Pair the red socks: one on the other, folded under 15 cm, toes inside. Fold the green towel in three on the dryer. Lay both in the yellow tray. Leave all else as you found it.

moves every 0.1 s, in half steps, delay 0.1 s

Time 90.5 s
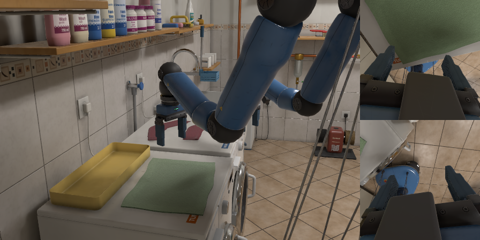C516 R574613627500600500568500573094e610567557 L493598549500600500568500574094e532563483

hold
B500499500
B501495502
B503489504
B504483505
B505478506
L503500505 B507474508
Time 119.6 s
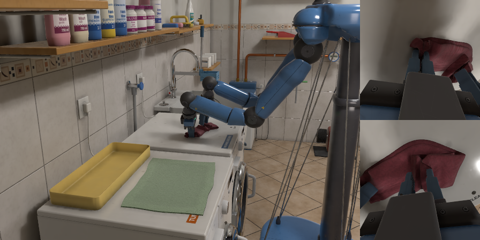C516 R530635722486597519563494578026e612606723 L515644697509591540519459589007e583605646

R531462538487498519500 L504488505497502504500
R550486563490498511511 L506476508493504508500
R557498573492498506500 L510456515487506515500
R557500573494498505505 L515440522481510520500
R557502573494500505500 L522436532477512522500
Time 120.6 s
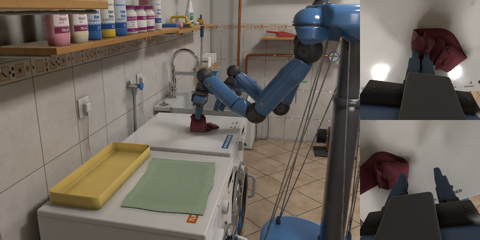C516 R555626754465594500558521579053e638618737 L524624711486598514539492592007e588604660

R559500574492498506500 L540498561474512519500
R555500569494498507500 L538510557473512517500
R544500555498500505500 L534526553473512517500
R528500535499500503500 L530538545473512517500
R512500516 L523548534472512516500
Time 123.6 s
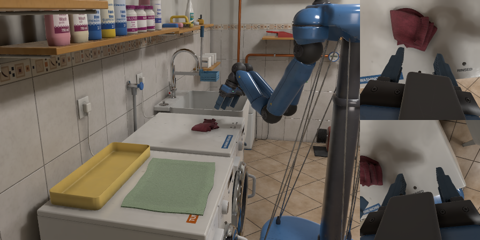C516 R572626775458591494555531577061e648620740 L553618731459591505557522579060e609608669

R463482445507494501500 L502508435510490502500
R450478427508494503500 L502512411510488502500
R443478417510492502500 L503514399510486502500
R440480416510490502500 L505514398509484500500
R440486416510490502500 L504516401511484499500
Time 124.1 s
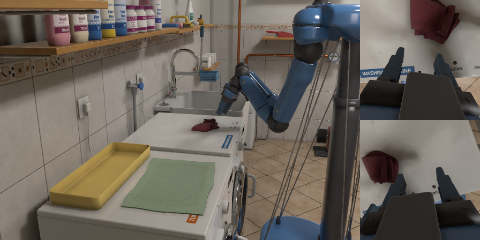C516 R560622759458591498551526582061e643619738 L553621712457590509549515586060e614616653

R440492416510492502500 L504518401512484501500
R440496416508492503500 L504518401512484501500
R442500415508490503500 L504520401512486501500
R440502416510490502500 L504522401512486501500
R440504416510492502500 L504522401509484500500
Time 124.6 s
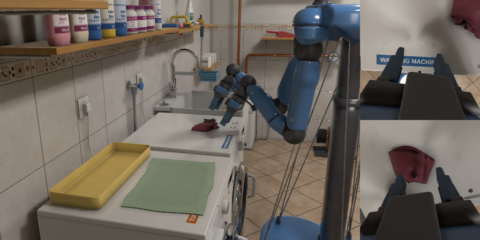C516 R543620735456590503543518588061e632617732 L554626684455588513536505593060e627621631

R440506416510492502500 L505520403509486500500
R440508416510490502500 L504520410512486501500
R441510417510490502500 L502516430509488500500
R441512417510492502500 L503510454504494500500
R441514417510492502500 L500504478
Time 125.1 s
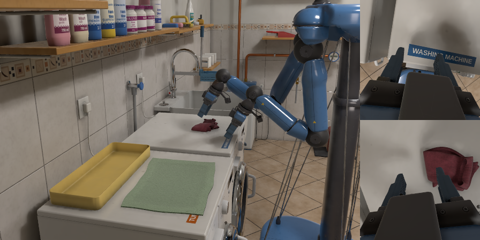C516 R528622714455589508536510593061e620611722 L555631660453587516524495597060e646620620

R441516417509492500500 L499500494501498502500
R441518417509492500500 L500500500
R441518417510490502500
R442518419510490502500
R444516425509492500500
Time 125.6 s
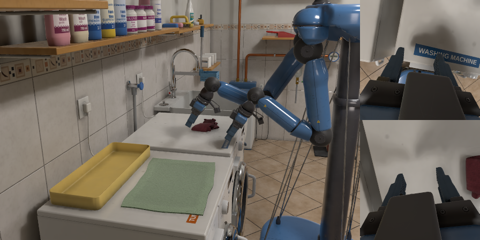C516 R510627688453587514527500596061e607600709 L555632656452586516522494597060e649619620

R457514443506494499500
R473510462504496500500
R486504485
hold
hold
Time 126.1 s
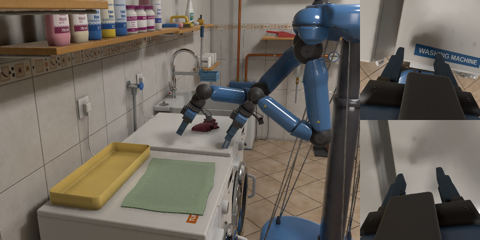C516 R500630674453586517523493597061e599588699 L555632656452586516522494597060e649619620

hold
R500500500
hold
hold
B500504500
B500510500
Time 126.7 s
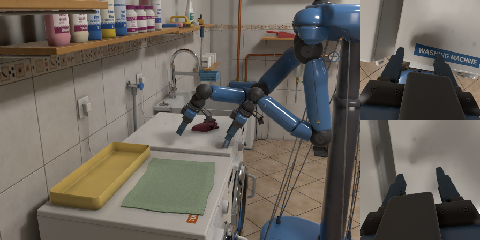C516 R500630674453586517523494597061e599589700 L555632656452586516522494597060e649619620

B500516500
B500521501
B499525501
B499530501
B499534500
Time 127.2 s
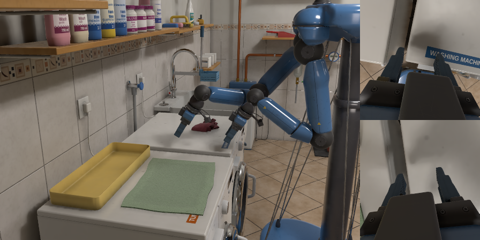C516 R497630665453586516522494597061e596589691 L553632647452586516522494597060e647619611

B499537500
B499541501
B499545501
B499548501
B499550501
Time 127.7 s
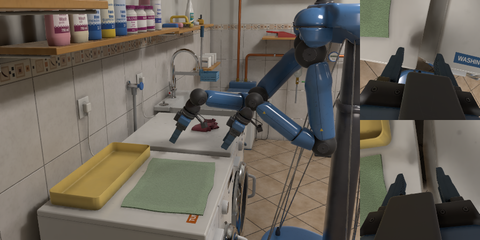C516 R492630643452586516522494597061e590589669 L548632626452586516522494597060e641619590

B498553501
B498555501
B499556501
B499557501
B498557501
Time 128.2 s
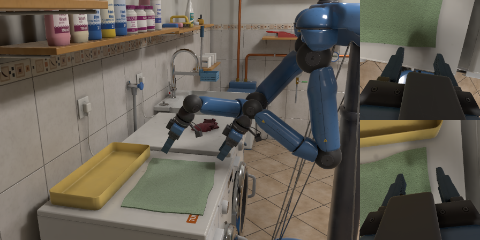C516 R484630613452586516522494597061e583589640 L540632596452586516521494597060e634619561

B498557502
B499557502
B499556501
B499555500
B498553501
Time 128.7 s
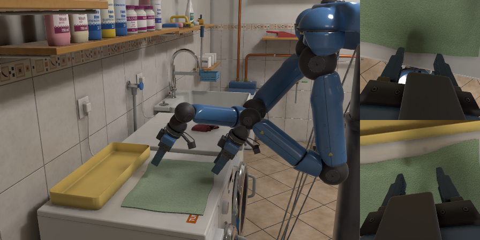C516 R476630581452586516521494597061e575589608 L532632564452586516521494598060e626619530

B498551501
B499548501
B499545501
B499542501
B499538501
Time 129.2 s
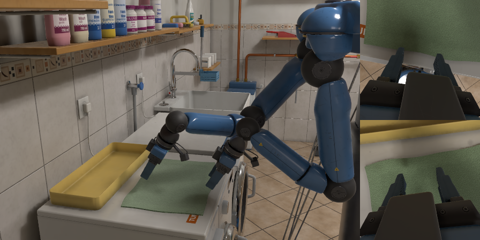C516 R469630553452586516521494598061e568589581 L526632536452586516521494598060e620619502

B499534501
B499529501
B500525500
B500521500
B499516500
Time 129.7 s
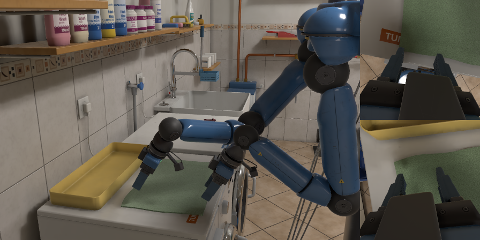C516 R465630535452586516521494598061e563589563 L521632518452586516520494598060e615619485

B499510500
B500505500
hold
hold
hold
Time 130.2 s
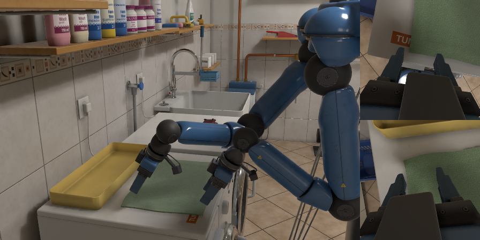C516 R464630530452586516521494598061e562589558 L520632513452586516520494598060e614619480

hold
hold
R498506496 L496506500
R495516494 L490514502
R489528490 L483524506
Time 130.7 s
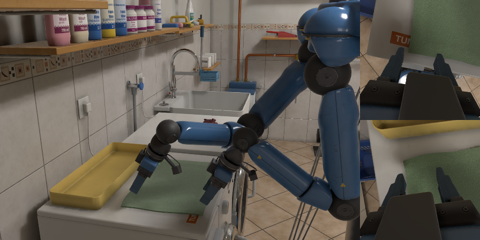C516 R464631530452586516521494598061e562588558 L520632514452586515520494598060e614619480

R485538487 L477530508500502500500
R485538487 L476532506
R489534490 L480532505
R490528493 L486528504
R493524499 L493522503
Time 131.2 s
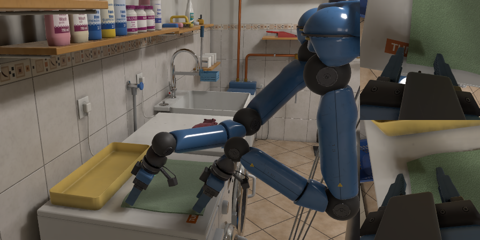C516 R460640527452586516521494598061e559582555 L514641515452586516521494598060e612620481

R496514502 L496514502
R499508503500500500460 L498508501500500500460
R499504503500502500460 L499504503500500500460
R500504504500502500460 L499504503499500498460
R500504504 L500504504
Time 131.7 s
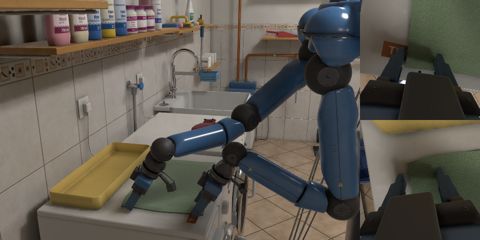C516 R459644527452586516521494597061e557579555 L513644516451586516521494598060e612620481

R500504504500500500460 L501504506500500500460
R502504504497498499490 L502504504500500500490
R502506504497498499490 L501504502499500498490
R500506500500500500493 L500506500499500498490
R500506500502500499491 L501504497500500500490
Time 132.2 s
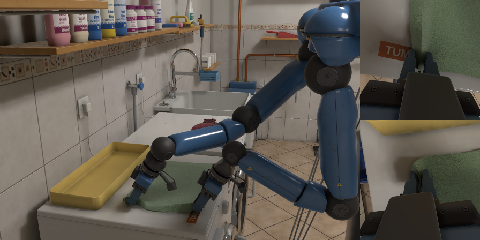C516 R459644528452586515521494598018e557581556 L513644517452586516521494598020e611620481

R501504502500500500490 L501504497500500500490
R501504502499500498490 L501504502499500498490
R500506500499500498493 L500504500499500498490
L499506498499500498491
R500504500500500500491 L499504498499500498490
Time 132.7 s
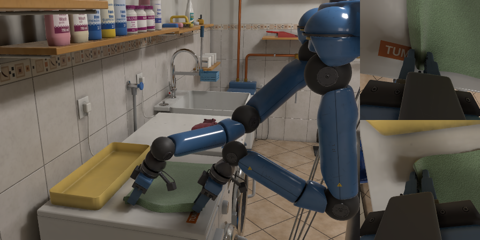C516 R459644528452586516521494598011e557581555 L513644517452586516521494598022e612620480

R501504502500500500492 L500504500497500499490
R501506502500500500495 L500504500498500501490
R500506500 L499506498500500500494
L499506498499500498494
R500506500499500498500 L499506498499500498494
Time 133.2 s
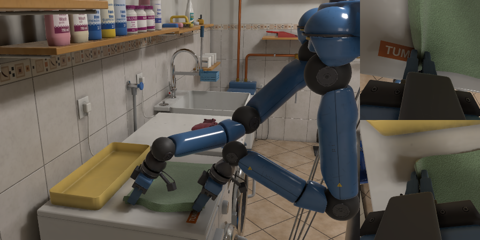C516 R459644528451586516521494598007e558581556 L513644517451586516521494598012e612620480

L499506498499500498495
hold
hold
hold
L501506497500500500490
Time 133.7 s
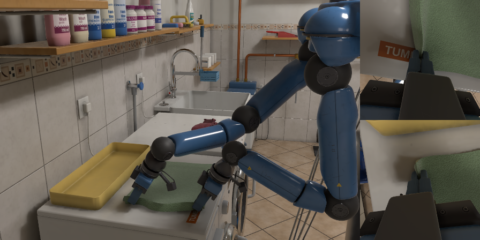C516 R459644528452586515521494598005e557581556 L513644517452586516521494598005e611620481

hold
hold
R502492504495498498500 L501492502495500498500
R502474510487498499500 L501474508491498500500
R502450523478496499500 L504450523490498502500
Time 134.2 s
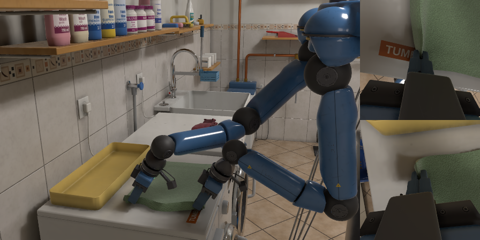C516 R460642529452587512520497598005e558583557 L513642517452586514521496598005e611620480

R508434536471492498500 L508434536486496504500
R512436552467490500500 L512436552484496503500
R513446567465492500500 L514446566484496503500
R513464578464492499500 L515464577486496502500
R515482583466490498500 L515482581486496502500
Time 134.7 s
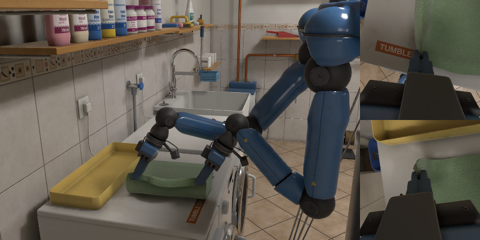C516 R462628540453587487514522596005e564595571 L516628529449586502517508598005e597621485

R517502582466490498500 L514504579484496503500
R515520577464492499500 L517522576484496503500
R513540562463492501500 L515542561484496503500
R510554546465492500500 L510554546484496503500
R505550526474494501500 L506550528488496503500
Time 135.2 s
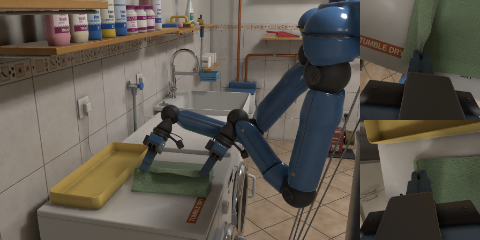C516 R466632563456576452506555583005e569603589 L520632551446583485512526596004e589620498

R502538514483496501525 L501536513494498501526
R502520505489498500500 L502520504
L502506499498500501500
hold
hold
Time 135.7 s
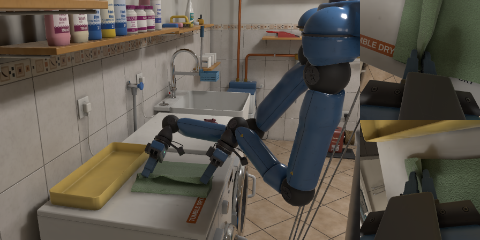C516 R467639565458570442504565576020e571604594 L521639554446581480510530595019e589620500

hold
L499498503
R501492508 L501492506
R504482518 L504484514
R508468536 L504468529
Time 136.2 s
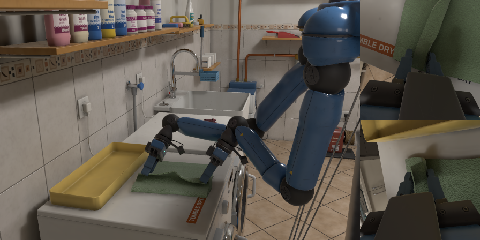C516 R467638567458570442504565576030e571604594 L521638555446581480510531595030e588620501

R514458555502500499503 L503456540502500499503
R530462567506500499500 L484462538
R546476573509502500506 L461476526504502498505
R560490574513504501500 L440488514505502498500
R568498573516504502500 L427496504506502499503
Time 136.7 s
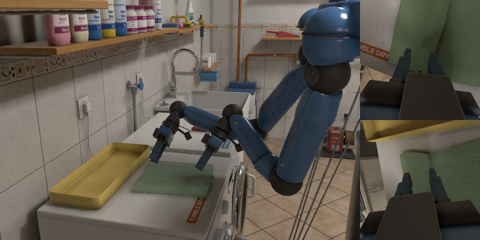C516 R475629584457573447505561579036e575606600 L515629563446583482512528595035e583617511

R570502574518504501500 L422498502506502499500
R571504575517504499506 L423500504506502499503
R573504575517504499500 L423500509506502499500
R579504572520504500505 L421500514508502499505
R585504562522504501500 L425500529508502499500
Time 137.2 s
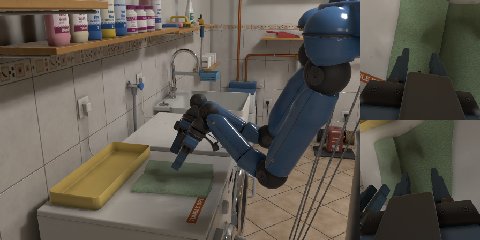C516 R495630605454580461508547588047e590614602 L493629565447584488513522597046e572613516

R592504548525506502505 L433500550509502500505
R595506525527508501500 L448500574511504500500
R590506501529508500503 L465500593513504499504
R580504482527506501500 L484500600511502500500
R569504469522506501504 L495500601508502499503
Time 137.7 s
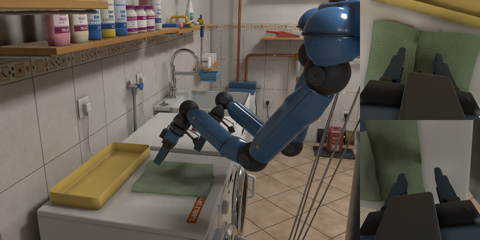C516 R520631612451586485514524596055e610620596 L478630583449586497516513598055e560604526

R563504465522506501500 L501500600508504499500
R559504465521504502500 L503500595508504499500
R545502473513502501500 L505500574508502499500
R529500482509502500500 L504500549506502499500
R513500490 L503500527
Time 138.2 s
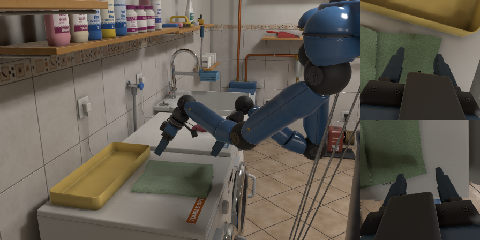C516 R535631604450586503518507598059e631621589 L478630607450586503517507598058e555591541

R505502496502500499500
R500500500
hold
L500500500
R495506498 L496506502
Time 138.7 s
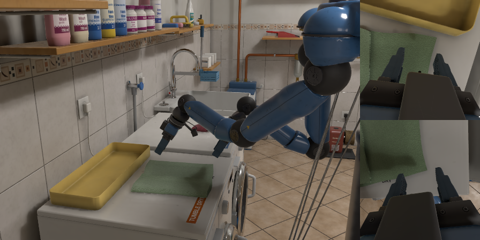C516 R536631603450586504518506598059e634621589 L478630609450586504518506598058e555589543

R489514494 L494516505
R479524492 L486528508
R472530491 L481536511
R472534491 L483540510
R475532494 L484536509
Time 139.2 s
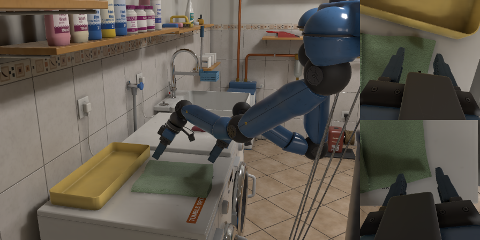C516 R531637601450586504518506598059e632621589 L475637611450586504518506598058e553586544

R483528497 L489530505
R490524498 L492524501
R497516499 L496516502
R500508500500500500460 L498508501500500500460
R499508498500500500490 L499504498500500500490
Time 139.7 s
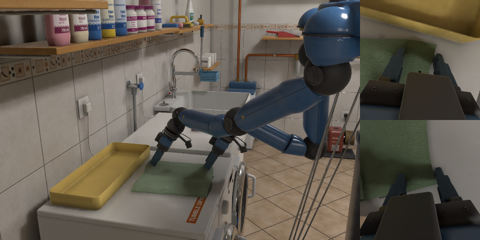C516 R528643601450586504518505598059e631621590 L472644612450586504518506598058e550580547

R498508496499500498490 L498504496500500500490
R498508496497500499490 L498504496500500500490
R498506496497498499490
R500504496500500500490 L498504496500498500490
R500504496500500500490 L499504494499498498490
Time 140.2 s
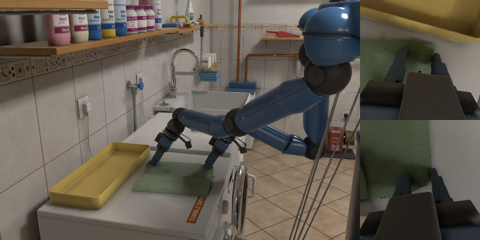C516 R527644600450586504518506598040e631621590 L472644611449586504518506598048e550581547

R499504498499500498490 L500504496499500498490
R500504500501500497490 L500504500500500500490
R500504500502500499490 L500504500500500500490
R501504502500500500490 L499504498500500500490
R501504502500500500490 L500504500502500499490
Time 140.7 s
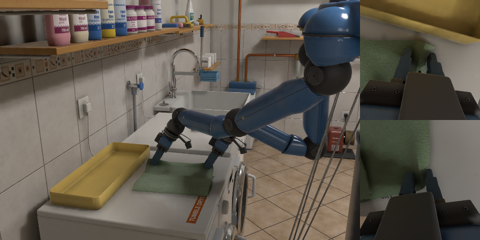C516 R527644599449586504518506598024e631621590 L472644611449586504517506598028e550581546

R501506502501500497490 L500504500502500499490
L500504500500500500490
R501506502502500499492 L500504500499500498490
R501506502500500500493 L501504502499500498490
R502506504 L500504500500500500491
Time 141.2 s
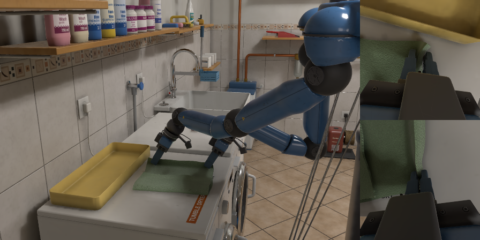C516 R527644599449586504518506598007e631621590 L472644611450586504517506598019e550581546

R502506504501500497500 L500504500500500500491
L500504500500500500492
L499506503500500500495
L499506503500500500495
L501504502501500497495
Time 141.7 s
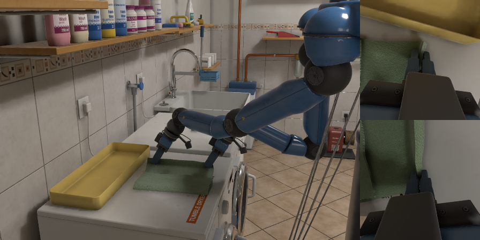C516 R527644599449586504518506598007e631621590 L472644611449586504517506598009e550581546

hold
L500506500500500500500
hold
hold
R499490498504500498500 L498490495506502495500
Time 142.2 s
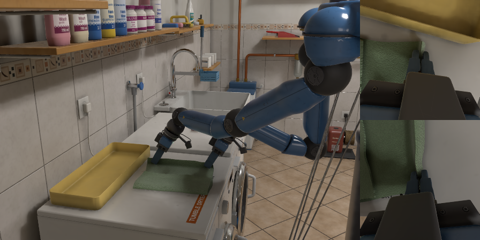C516 R527644599449586504518506598007e631621590 L472644611449586504517506598007e550581546

R498470490507502497500 L497470488512504492500
R495448474510504498500 L492448473520506491500
R493436459514504498500 L493434459527508488500
R489436441516504497500 L491436441529508487500
R487446427514504496500 L485446428529508487500
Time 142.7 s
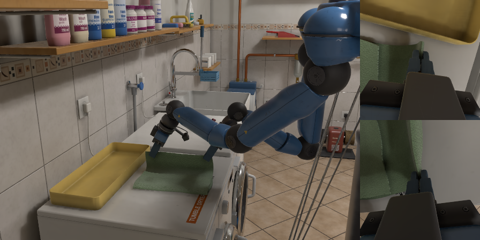C516 R526632593451586513520496598007e625621591 L471632604458588522522487597006e550591536

R484462420514504496500 L484462420529508487500
R482478416514504498500 L483478413529508487500
R483496413514504498500 L482498412529508487500
R486514414515504495500 L484514415531510486500
R487534427516504497500 L484534426534510487500
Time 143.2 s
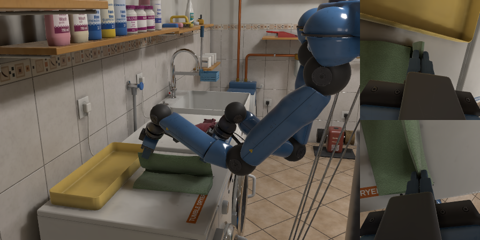C516 R521625569455585528524482595007e609620584 L466625581471583549526458587006e548602516

R489552441516504497500 L486552440534508487500
R493552461512502497500 L492552462527506488500
R496540482508502499524 L495540480518504492525
R500524496 L499522494509502496500
hold
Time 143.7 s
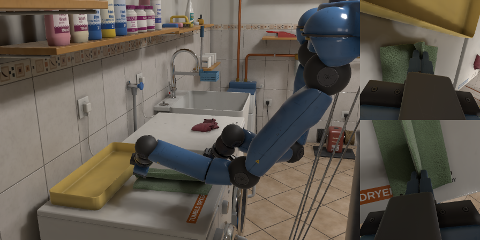C516 R519636558458582539527470591006e605618577 L463637569483571568526436573005e549606503

hold
hold
hold
hold
R500500500
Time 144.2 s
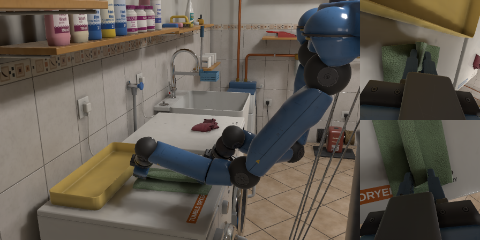C516 R519637558458582539527470592031e605618577 L464637569483570569525435572021e549606503

hold
hold
hold
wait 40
R500494496 L499494494
R497486488 L498486486
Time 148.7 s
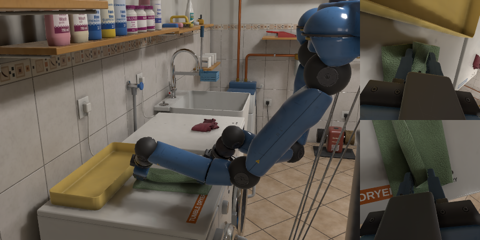C516 R519637558458582539527470592031e605618577 L464637569483570569525435572030e549606503

R496474476 L496476471
R494464468500498500506 L492464458500502500506
R497466469497496499500 L497466455491502495500
R502474475494492501512 L505474463479502488513
R506488489492490501500 L511486475473504484500
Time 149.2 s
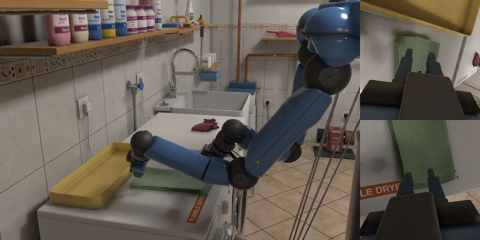C516 R518630550457582537524471593030e601616573 L463630559486574566524438575030e547606500

R509498500492490501518 L516494486471506485520
R509502505492490501500 L518500492470504483500
R511504504492488501507 L517502494470504483506
R511506504492488501500 L517504494470504483500
R511506504490490502506 L519504494470504483507
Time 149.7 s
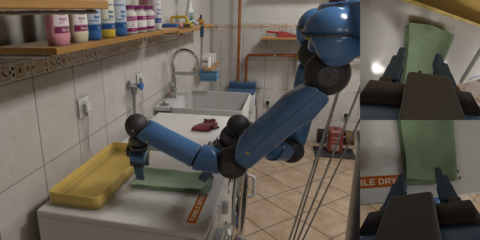C516 R521630550452584525515479597056e605618576 L467629556501590543519457588056e540599505

R509506505490490502500 L518504496470504483500
R509506505492488501503 L516504497473504484500
R509504505495490502500 L514502496479504488500
R506504504496494502500 L510502498485502491500
L506500499491502495500
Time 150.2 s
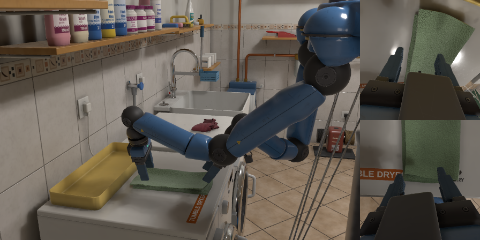C516 R523631551449585514505486599065e611620582 L471630554516597520517477596063e534592512

R502500499 L502500499497500499503
hold
hold
L500498500
hold
hold
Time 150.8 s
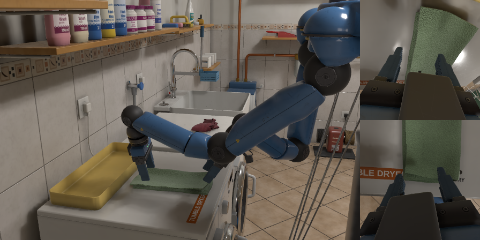C516 R523631551449585514505487599065e612620582 L472630554517597518517479596066e533591513

R495506498 L497506503
R487512495499500503500 L494516507499502498500
R475520494 L491526513499504498500
R470528492500500504500 L489534518
R470528492 L490534518499502498500
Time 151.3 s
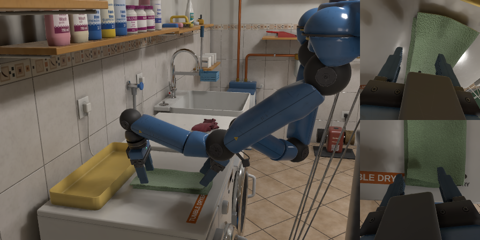C516 R520634551448584514505487599065e611620582 L470634556518597517518479596066e532589514

R477528493 L492532512
R484526498501500502500 L497528508500502500500
R492522501 L500524504
R496514502 L501516502
R498508501500500500460 L500508500500500500460
